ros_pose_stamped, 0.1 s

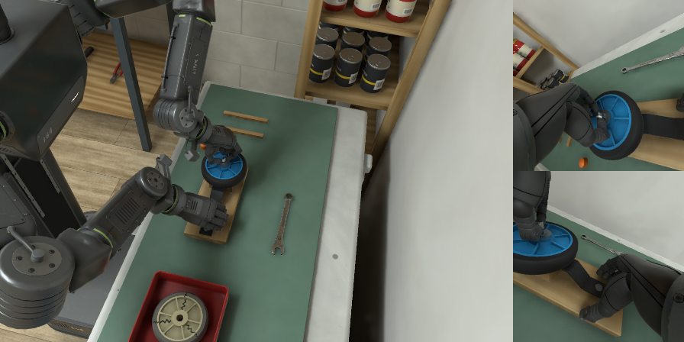R 454 -53 47, 1 37 -93, 100 -1 0, 65, tips 13 1 105, 18 78 105, 4 78 105, -10 79 102, -23 80 90. L 464 61 100, 0 0 -100, -82 -58 0, 4, tips 14 -27 91, 15 -51 91, 6 -36 62, -8 -34 56, -18 -33 50. Base. Camera 636 -547 886, -9 60 -79, 98 21 5
right_pose: {position: {x: 0.4543, y: -0.0530, z: 0.0470}, orientation: {x: -0.698, y: -0.691, z: -0.135, w: 0.130}}
right_gripper: {position: 0.0646}
right_thumb: {thumb_x: 0.0127, thumb_y: 0.0007, thumb_z: 0.1045}
right_index: {index_x: 0.0177, index_y: 0.0777, index_z: 0.1054}
right_middle: {middle_x: 0.0036, middle_y: 0.0781, middle_z: 0.1053}
right_ring: {ring_x: -0.0103, ring_y: 0.0787, ring_z: 0.1020}
right_little: {little_x: -0.0232, little_y: 0.0798, little_z: 0.0899}
left_pose: {position: {x: 0.4643, y: 0.0608, z: 0.0995}, orientation: {x: -0.888, y: 0.461, z: 0.002, w: 0.000}}
left_gripper: {position: 0.0045}
left_thumb: {thumb_x: 0.0144, thumb_y: -0.0267, thumb_z: 0.0906}
left_index: {index_x: 0.0149, index_y: -0.0515, index_z: 0.0915}
left_middle: {middle_x: 0.0056, middle_y: -0.0361, middle_z: 0.0620}
left_ring: {ring_x: -0.0084, ring_y: -0.0337, ring_z: 0.0556}
left_little: {little_x: -0.0176, little_y: -0.0333, little_z: 0.0498}
base: {forward: 0.0000, left: 0.0000, turn_left: 0.000}

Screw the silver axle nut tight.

right_pose: {position: {x: 0.4537, y: -0.0535, z: 0.0411}, orientation: {x: -0.700, y: -0.688, z: -0.129, w: 0.140}}
right_gripper: {position: 0.0649}
right_thumb: {thumb_x: 0.0128, thumb_y: 0.0006, thumb_z: 0.1045}
right_index: {index_x: 0.0177, index_y: 0.0778, index_z: 0.1054}
right_middle: {middle_x: 0.0028, middle_y: 0.0785, middle_z: 0.1053}
right_ring: {ring_x: -0.0141, ring_y: 0.0773, ring_z: 0.1031}
right_little: {little_x: -0.0232, little_y: 0.0798, little_z: 0.0900}
left_pose: {position: {x: 0.4661, y: 0.0607, z: 0.0989}, orientation: {x: -0.849, y: 0.529, z: 0.002, w: 0.000}}
left_gripper: {position: 0.0020}
left_thumb: {thumb_x: 0.0144, thumb_y: -0.0256, thumb_z: 0.0906}
left_index: {index_x: 0.0154, index_y: -0.0463, index_z: 0.0915}
left_middle: {middle_x: 0.0056, middle_y: -0.0362, middle_z: 0.0618}
left_ring: {ring_x: -0.0084, ring_y: -0.0338, ring_z: 0.0550}
left_little: {little_x: -0.0177, little_y: -0.0334, little_z: 0.0496}
